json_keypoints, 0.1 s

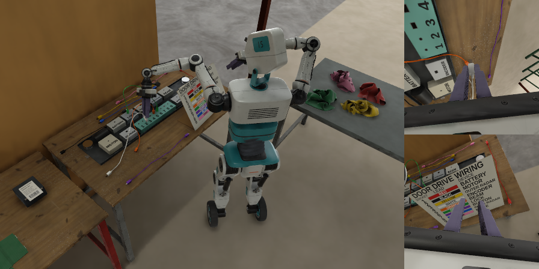R 375 82 363, 40 49 -78, 34 -86 -37, 31. L 188 638 169, -57 11 -82, -64 -69 35, 14. Base. Camera -1269 583 1496, 68 -14 -72, -16 -99 5
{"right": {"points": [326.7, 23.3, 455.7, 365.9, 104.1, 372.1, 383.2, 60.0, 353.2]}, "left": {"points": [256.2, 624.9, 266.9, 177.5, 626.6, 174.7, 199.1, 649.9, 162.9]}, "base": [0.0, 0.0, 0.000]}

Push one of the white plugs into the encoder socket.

{"right": {"points": [326.9, 23.5, 455.8, 366.0, 104.3, 372.2, 383.3, 60.2, 353.3]}, "left": {"points": [252.8, 667.0, 264.1, 185.8, 699.1, 169.4, 200.1, 712.7, 166.0]}, "base": [-0.1, 0.0, 0.000]}
